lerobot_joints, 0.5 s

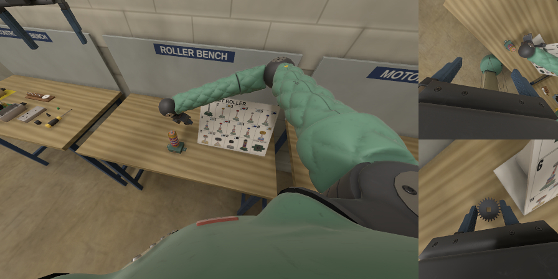R joints 81 27 -106 104 -126 95 135, 759 -81 115, 32 -42 -85, -80 -60 -1, 50. L joints 121 51 -98 110 -67 98 -121, 686 237 590, 0 0 -100, 0 -100 0, 110. Torso joints 845. Base. Head -18 53. Camera 137 -20 735, 57 -19 -80, -31 -95 0
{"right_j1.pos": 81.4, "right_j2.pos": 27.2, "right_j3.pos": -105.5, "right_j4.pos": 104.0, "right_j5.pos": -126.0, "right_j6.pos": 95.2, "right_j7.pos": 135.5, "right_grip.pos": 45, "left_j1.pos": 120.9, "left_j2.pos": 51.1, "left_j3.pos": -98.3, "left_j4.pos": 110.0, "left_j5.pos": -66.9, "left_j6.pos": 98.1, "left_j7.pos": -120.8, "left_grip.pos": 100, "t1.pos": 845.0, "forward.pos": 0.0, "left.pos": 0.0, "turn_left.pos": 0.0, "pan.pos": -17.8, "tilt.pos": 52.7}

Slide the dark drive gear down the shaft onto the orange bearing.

{"right_j1.pos": 86.4, "right_j2.pos": 22.6, "right_j3.pos": -103.1, "right_j4.pos": 109.7, "right_j5.pos": -115.6, "right_j6.pos": 104.5, "right_j7.pos": 147.8, "right_grip.pos": 36, "left_j1.pos": 121.0, "left_j2.pos": 51.0, "left_j3.pos": -98.2, "left_j4.pos": 109.8, "left_j5.pos": -66.7, "left_j6.pos": 98.4, "left_j7.pos": -120.8, "left_grip.pos": 100, "t1.pos": 841.1, "forward.pos": 0.2, "left.pos": 0.1, "turn_left.pos": 0.0, "pan.pos": -17.8, "tilt.pos": 52.6}
